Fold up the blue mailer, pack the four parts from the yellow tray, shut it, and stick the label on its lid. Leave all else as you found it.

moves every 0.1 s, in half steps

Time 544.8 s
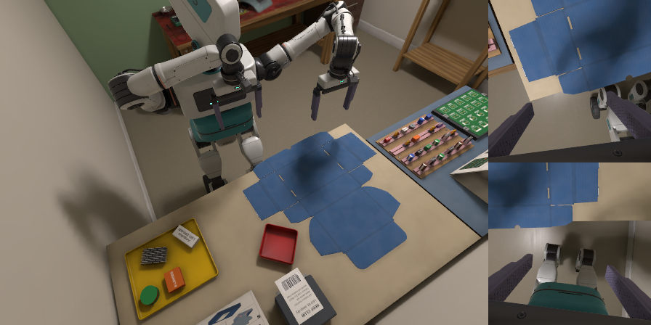C554 R479655407500600500406500466128e407601388 L564674429500600500406500466128e575618503

hold
R500494500 L500494500
R500480500e500482500 L500482500e500482500
R500464500e500464500 L500464500e500464500
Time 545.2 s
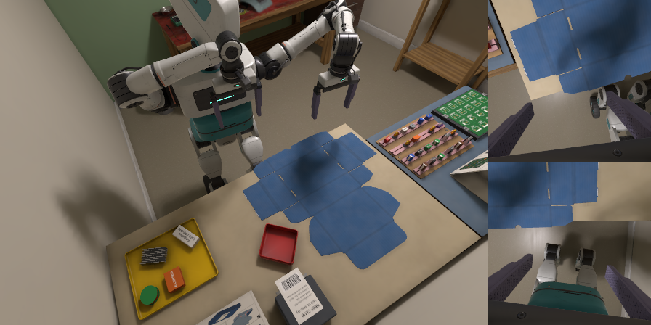C554 R479652407500600500406500466128e407599388 L564671429500600500406500466128e575616503

R500454500e500454500 L500452500e500454500
R500450500e501454502 L500450500e497452499
R500452500e501456502 L500454500e497454499
R500460500e500460500 L500460500e500460500
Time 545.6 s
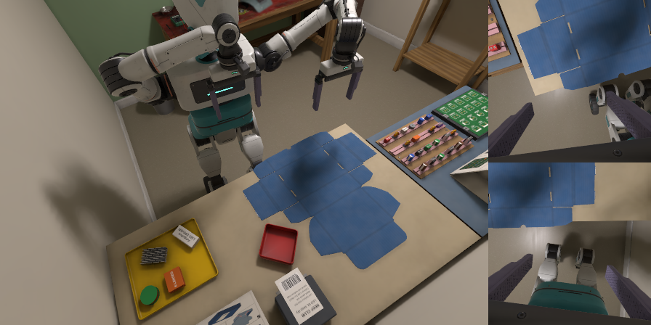C554 R479641407500600500406500466128e407589389 L564661429500600500406500466128e574606503

R500472500e498464496 L500472500e504466500
Re498478496 L500488500
hold
hold
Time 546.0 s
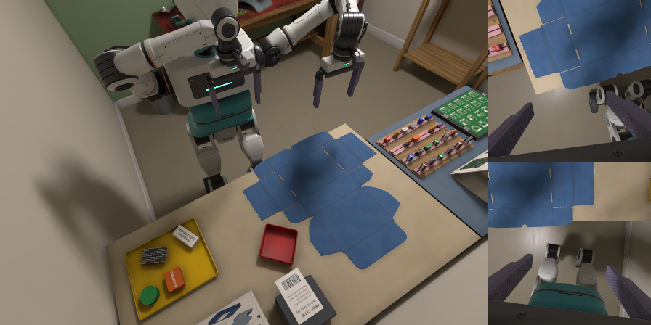C554 R479639407500600500406500466128e407584388 L564658429500600500406500466128e575602503

hold
hold
hold
B500500496
B500500488
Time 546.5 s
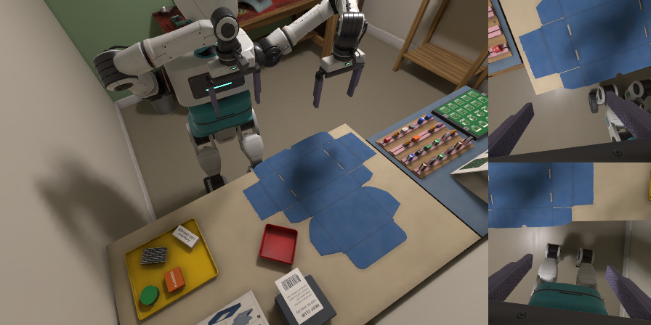C554 R478639407500600500406500467128e407585388 L564658428500600500406500467128e575602502

B500500480
L499500498 B500500473
B500500466
B500500458
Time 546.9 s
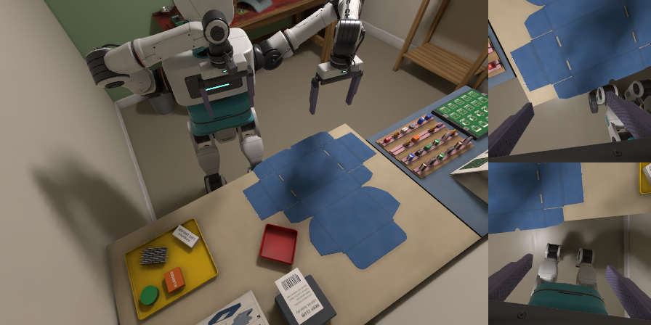C554 R472639404500600500403500476128e400584392 L559658418500600500403500476128e576602492

B500500451
R498500501 B500500446
L499500498 B500500440
B500500435
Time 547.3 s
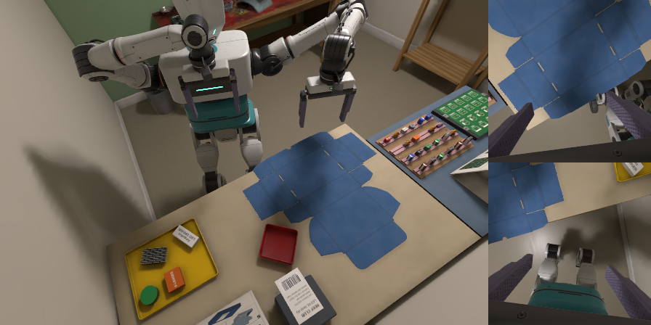C554 R459639401500600500400500493128e387584401 L547658399500600500400500492128e577601471

B500500430
B500500426
B500500423
B500500421
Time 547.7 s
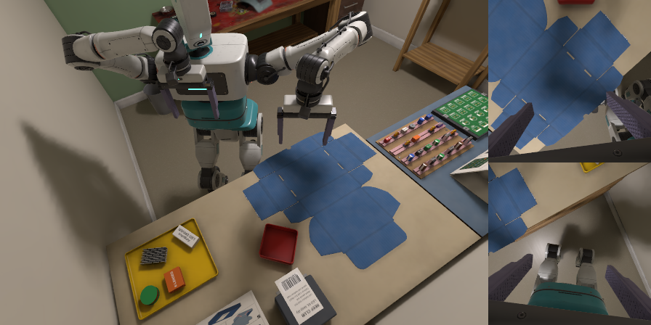C554 R442639400500600500401500515128e372584416 L527658379500600500401500515128e573601442

L498500501 B500500419
B500500417
R498500501 B500500416
B500500417
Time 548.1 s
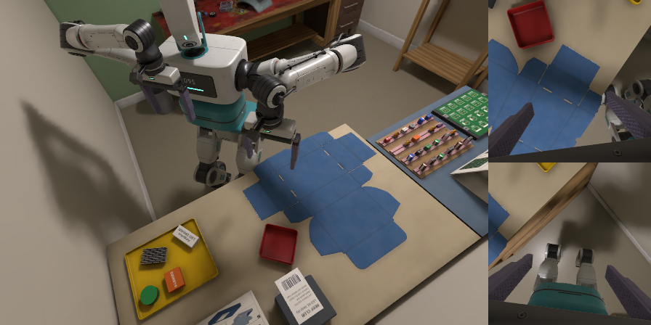C554 R423639404500600500408500540128e359585436 L500658362500600500408500540128e560601412

B500500419
B500500420
B500500422
B500500426
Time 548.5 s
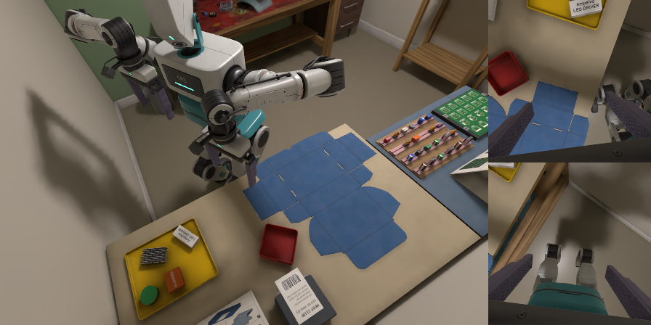C554 R406639412500600500420500560128e352585459 L471658353500600500420500560128e541601386

B500500430
B500500434
B500500439
B500500445
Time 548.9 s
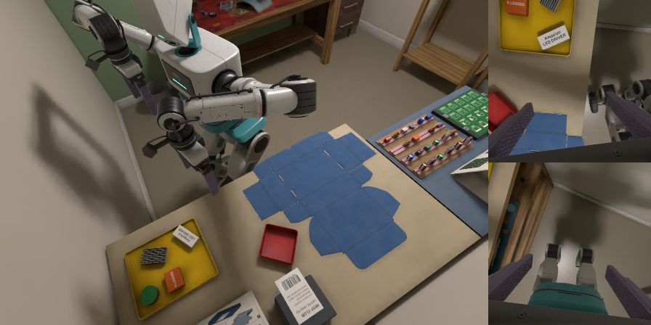C554 R395639420500600500432500573128e350585479 L449658350500600500432500573128e521601369

B500500452
R501500497 L502500499 B500500458
B500500465
B500500472
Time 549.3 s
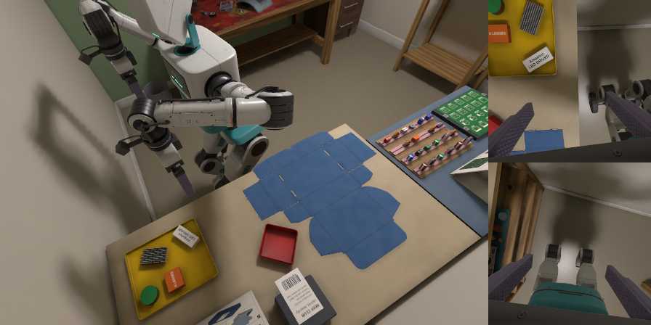C554 R389639427500600500442500582128e352585491 L433658351500600500442500582128e506601360

B500500480
L502500499 B500500487
B499500495
B491500499
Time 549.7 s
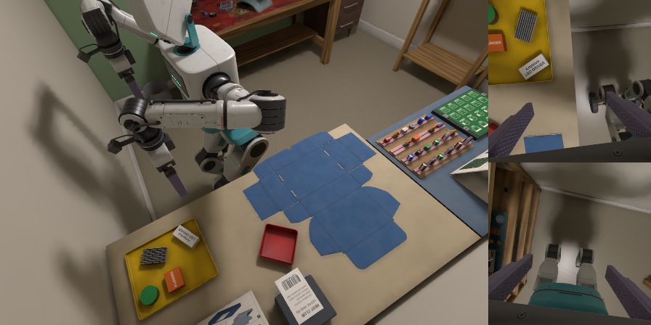C554 R387639430500600500446500584128e352585495 L428658352500600500446500584128e502602358

B477500500
L504498503 B461500500
R506496504 B450500500
B446500499
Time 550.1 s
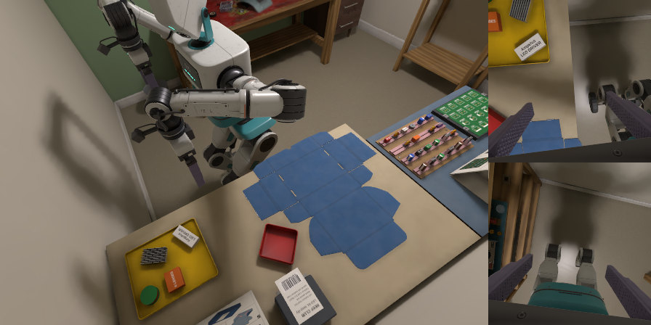C554 R402639439500600500446500584128e365585503 L443658361500600500446500584128e514602366

B448500499
B456500499
B469500499
B486500500
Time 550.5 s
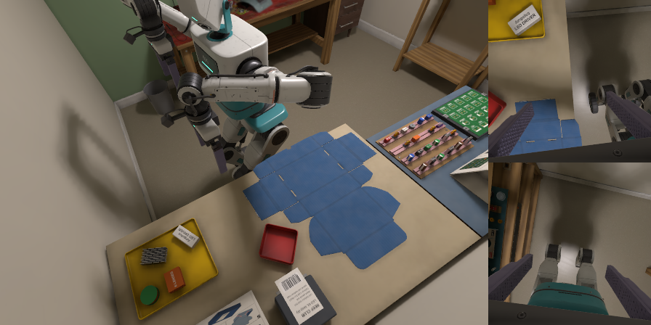C554 R417638449500600500446500584128e381584514 L457658371500600500446500584128e530602376

L496502497 B498500503
B502500508
B502500515
B500500523
